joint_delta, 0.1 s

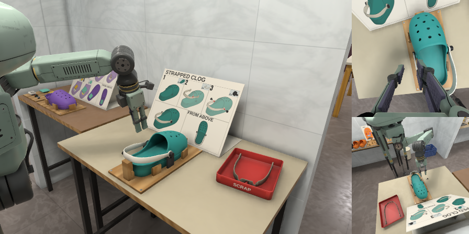R joints -54 104 76 116 85 88 -28, 707 -54 154, 28 -1 -96, -57 -80 -16, 31. Torso joints 607. Base. Camera -21 -414 527, 88 26 -40, 29 -96 1

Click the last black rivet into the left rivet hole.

R447441489451443483774500
